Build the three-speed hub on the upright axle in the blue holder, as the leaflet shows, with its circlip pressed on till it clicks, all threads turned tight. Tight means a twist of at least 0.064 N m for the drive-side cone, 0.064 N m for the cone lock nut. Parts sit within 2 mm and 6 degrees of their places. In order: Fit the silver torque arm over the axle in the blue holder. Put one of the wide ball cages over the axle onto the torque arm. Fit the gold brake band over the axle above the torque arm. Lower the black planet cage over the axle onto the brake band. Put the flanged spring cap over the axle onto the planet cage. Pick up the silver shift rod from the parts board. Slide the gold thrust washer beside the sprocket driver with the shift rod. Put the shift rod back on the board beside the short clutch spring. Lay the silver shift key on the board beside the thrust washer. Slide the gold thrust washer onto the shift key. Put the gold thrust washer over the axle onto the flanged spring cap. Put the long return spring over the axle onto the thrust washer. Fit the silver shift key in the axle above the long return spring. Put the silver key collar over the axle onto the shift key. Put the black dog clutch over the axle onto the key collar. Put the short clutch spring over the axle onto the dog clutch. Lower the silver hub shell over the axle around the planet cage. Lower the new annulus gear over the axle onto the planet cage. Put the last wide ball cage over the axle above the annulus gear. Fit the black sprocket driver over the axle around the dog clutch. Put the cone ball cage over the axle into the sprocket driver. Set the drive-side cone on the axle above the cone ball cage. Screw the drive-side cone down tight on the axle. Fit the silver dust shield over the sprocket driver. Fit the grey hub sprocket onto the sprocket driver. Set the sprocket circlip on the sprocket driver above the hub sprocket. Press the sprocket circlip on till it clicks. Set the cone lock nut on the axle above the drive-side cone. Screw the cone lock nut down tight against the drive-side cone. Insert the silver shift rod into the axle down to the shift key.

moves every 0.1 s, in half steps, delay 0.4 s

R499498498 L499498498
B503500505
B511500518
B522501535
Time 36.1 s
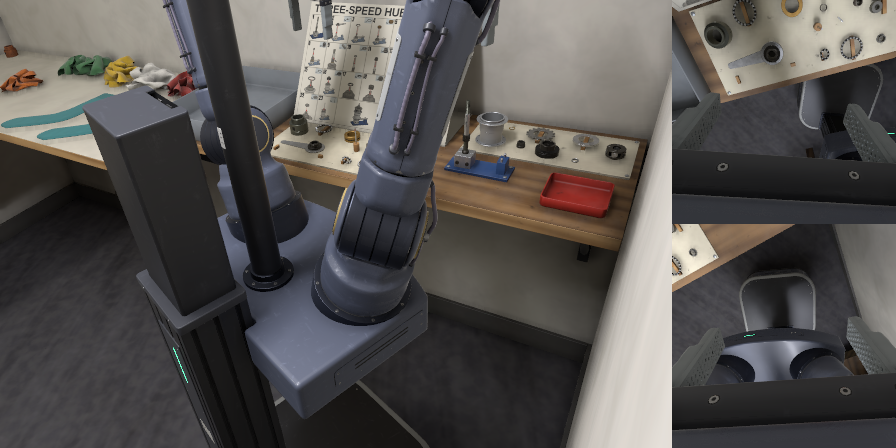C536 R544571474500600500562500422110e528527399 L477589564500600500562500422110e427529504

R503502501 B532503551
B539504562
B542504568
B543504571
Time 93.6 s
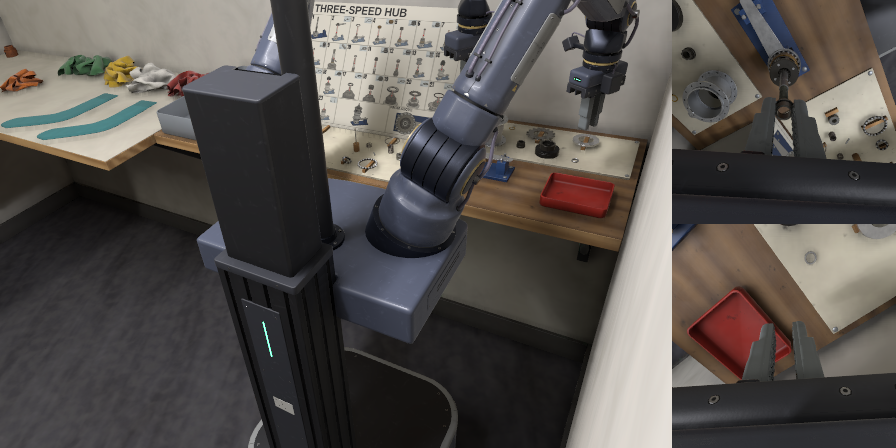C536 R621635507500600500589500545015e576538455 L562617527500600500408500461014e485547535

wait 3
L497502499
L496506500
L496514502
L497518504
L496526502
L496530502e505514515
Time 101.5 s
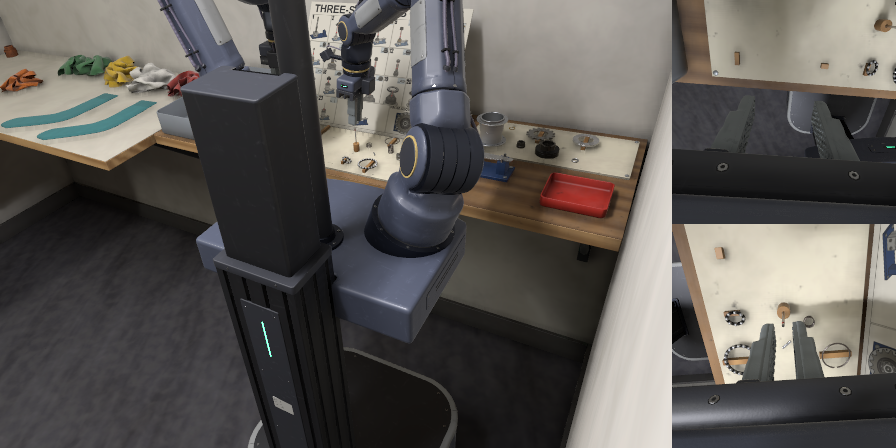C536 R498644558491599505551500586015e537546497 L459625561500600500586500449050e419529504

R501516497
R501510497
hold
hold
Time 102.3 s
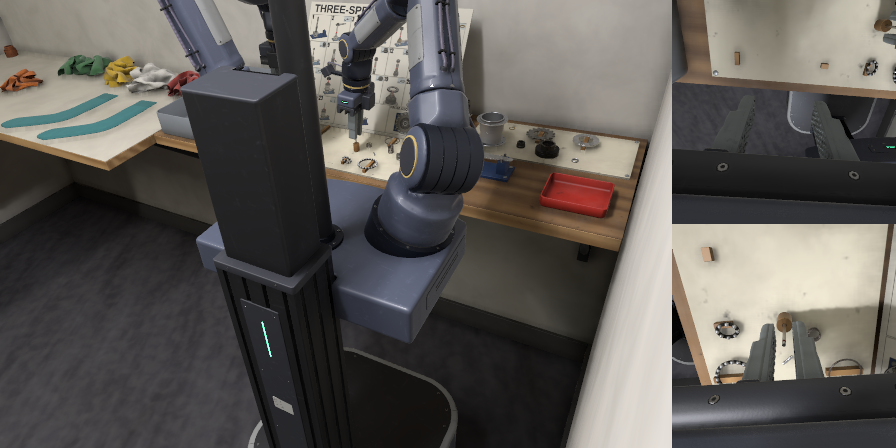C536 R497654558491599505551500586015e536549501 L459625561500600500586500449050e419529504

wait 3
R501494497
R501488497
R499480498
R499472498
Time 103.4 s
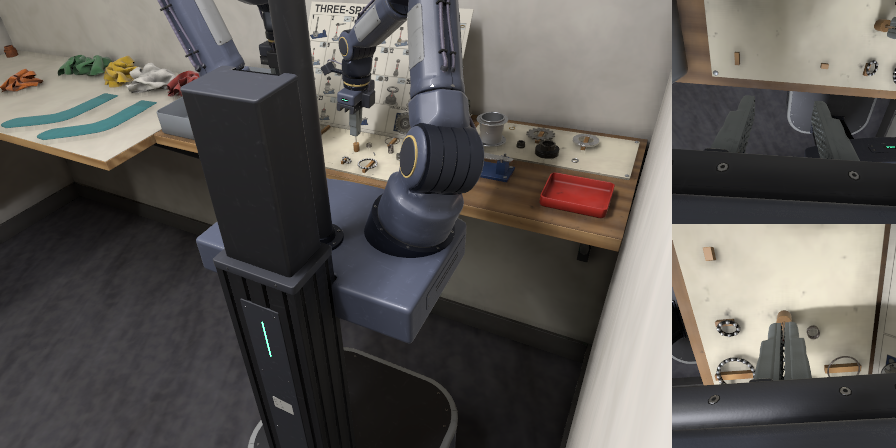C536 R497652558491599505551500586002e536549500 L459625561500600500586500449050e419529504

R513476500500506500500
R527470500500512500500
R546462501500520500500
R561458505500526500500
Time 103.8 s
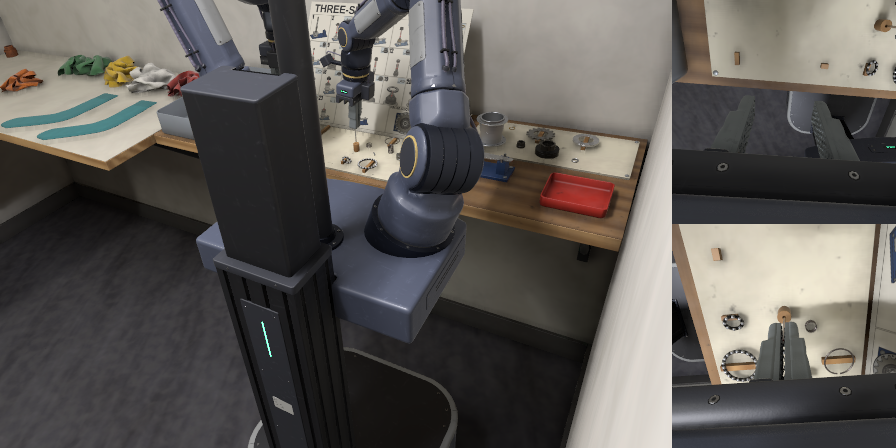C536 R498646558491599505551500586002e537546497 L459625561500600500586500449050e419529504

R575456507500530500500
R583458509500536500500
R590460508500538500500
R592460509500540500500
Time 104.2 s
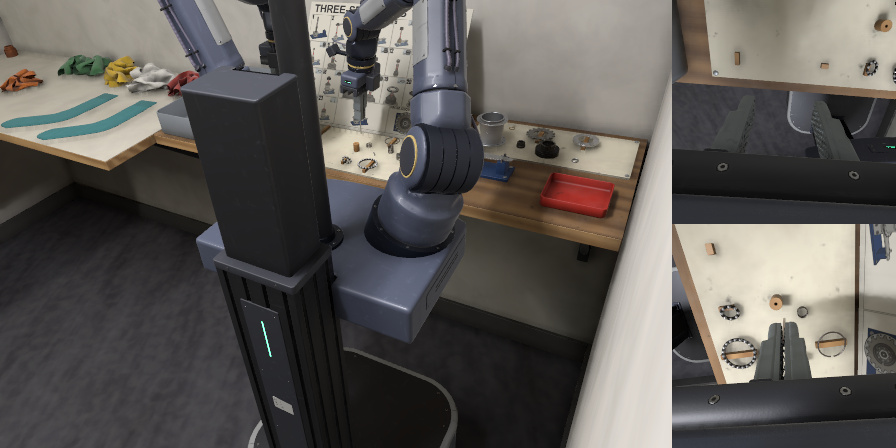C536 R503641559491599506558500581002e539544494 L459625561500600500586499449050e419529504

R591460507499538498500
R590460510502540499500
R592460509502540499500
R594460508500540500500
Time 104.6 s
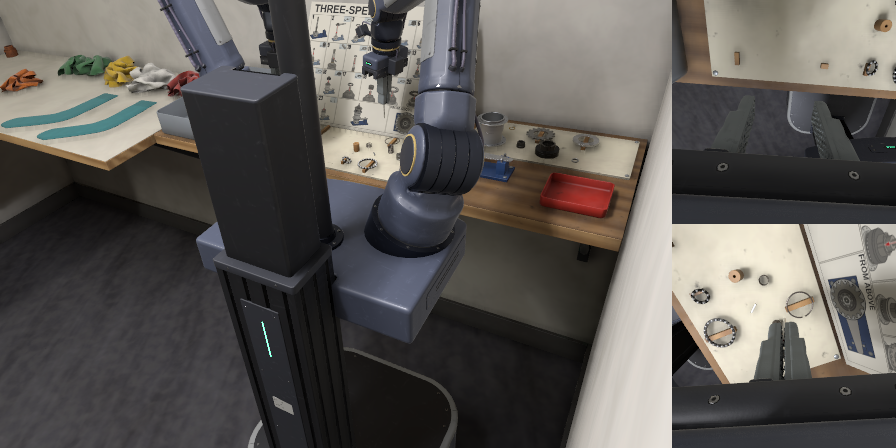C536 R519632561493599508576500565002e545541489 L459625561500600500586499449050e419529504

R591464507500538500500
R590470508500538500500
R590476508499538498500
R590484508500538500500
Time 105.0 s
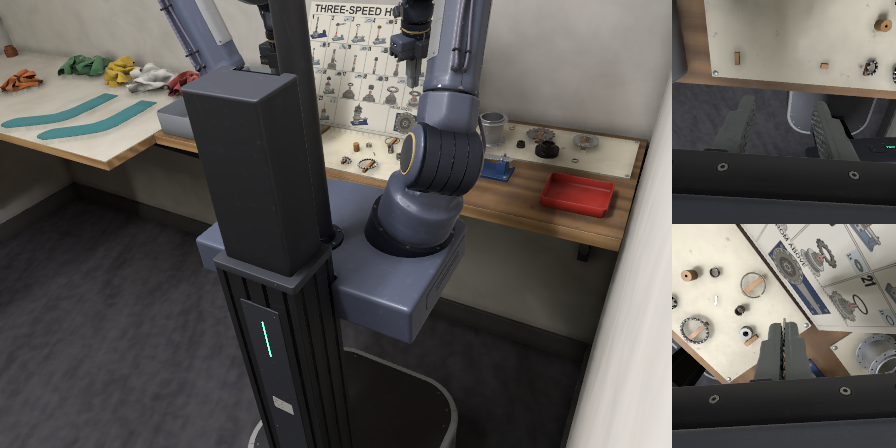C536 R537625563496599510591500541002e550539484 L459625561500600500586500449050e419529504

R592490509500540500500
R591494507502540499500
R592496509502540499500
R591498507500538500500
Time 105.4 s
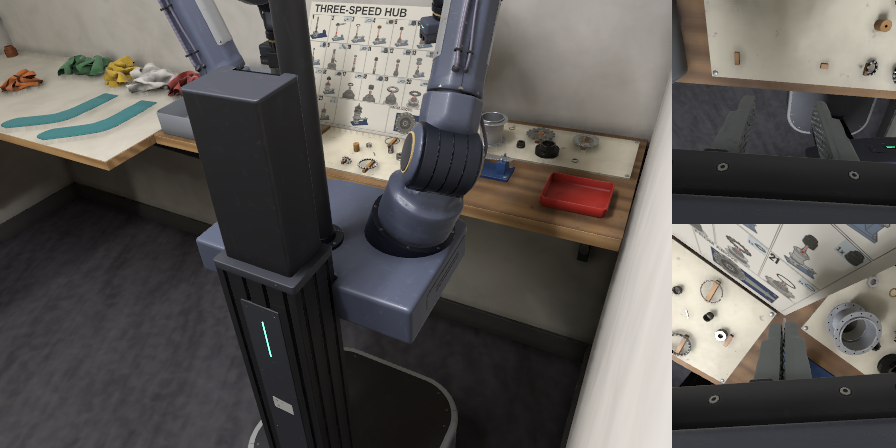C536 R556618565498599510599500515002e554539483 L459625561500600500586500449050e419529504

R591500507500538500500
R590502508500538500500
R582508507502536499500
R572522506499532498500
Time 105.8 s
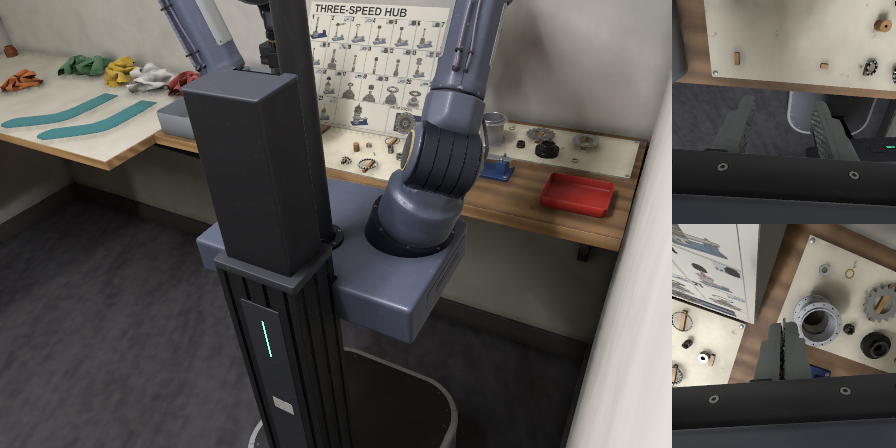C536 R575617567501599511599500487002e558542486 L459625561500600500586500449050e419529504

R556542505499524498500
R542564503500518500500
R525580501502510499500
R511594499
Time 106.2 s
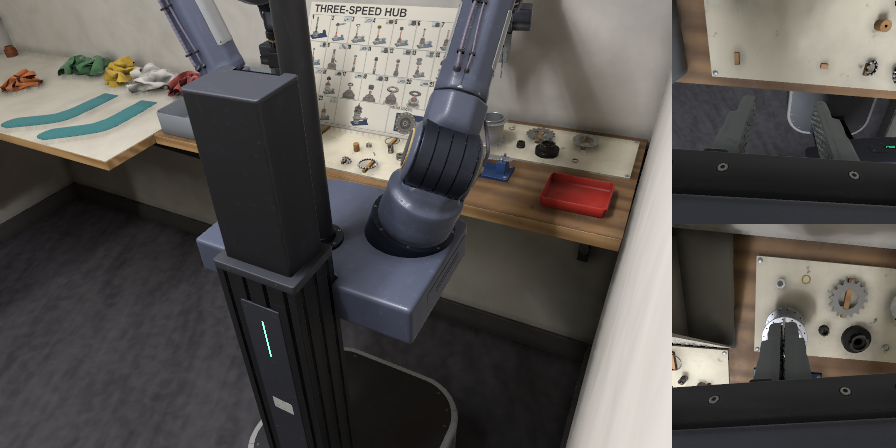C536 R593618569504599510592500461002e563549491 L459625561500600500586500449050e419529504

R501594497502502499500
R499582498
R499562498
R499540498
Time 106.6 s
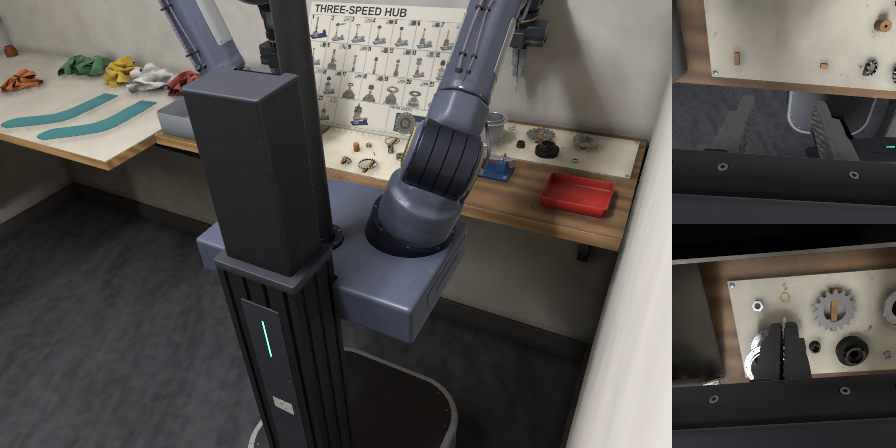C536 R602630571505599509586500449002e567555496 L459625561500600500586500449050e419529504

R499520498
R499508498
hold
hold
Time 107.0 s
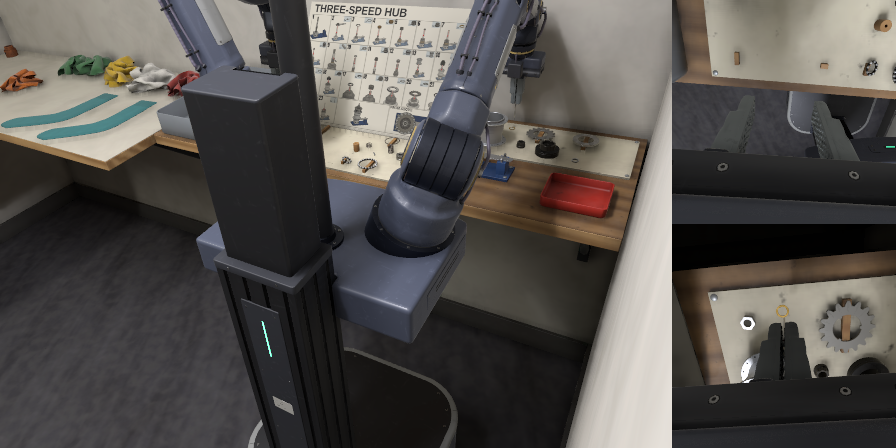C536 R603647571506599509586500448002e569560499 L459625561500600500586500449050e419529504

hold
hold
hold
R499498498
hold
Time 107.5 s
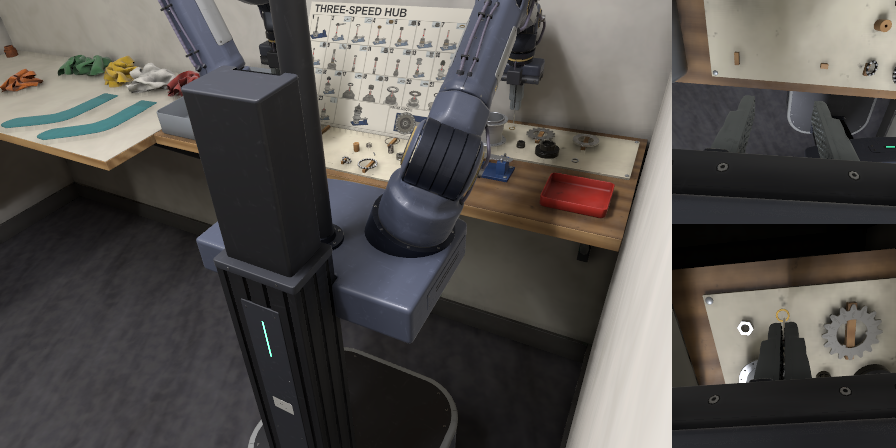C536 R602650571506599509586500448002e569561499 L459625561500600500586500449050e419529504

hold
R499504498
R497508499
R496514497
R498516496
R499514498
R499508498
R499502498
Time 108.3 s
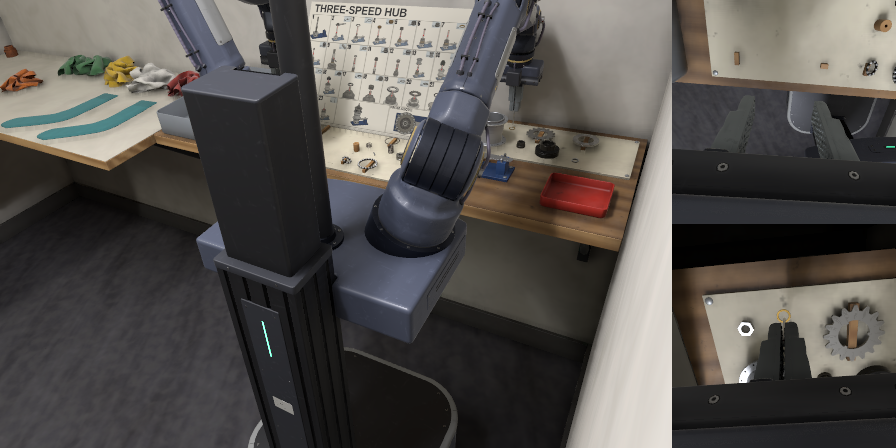C536 R602651571506599509586500448002e569561500 L459625561500600500586500449050e419529504

hold
hold
hold
hold
